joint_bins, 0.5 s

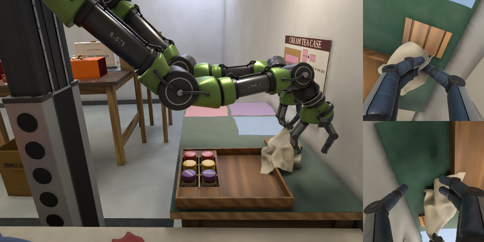R joints -15 38 59 -16 -59 -156, 738 -77 115, 0 0 -100, -99 11 0, 59, tips 0 -39 146, 12 38 147, -12 37 147. L joints -9 37 59 -16 -58 -156, 744 137 106, 0 0 -100, 98 19 0, 0, tips 0 4 141, 12 -6 144, -12 -7 145. Torso joints 719. Base. Camera 390 -791 487, -7 93 -35, 100 5 -5

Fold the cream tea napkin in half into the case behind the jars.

121 135 109 122 138 139 120 128 128 128 128 128 128 128 128 128 139 131 108 130 145 126 0 128 128 128 128 128 128 128 128 128 128 128 128 128
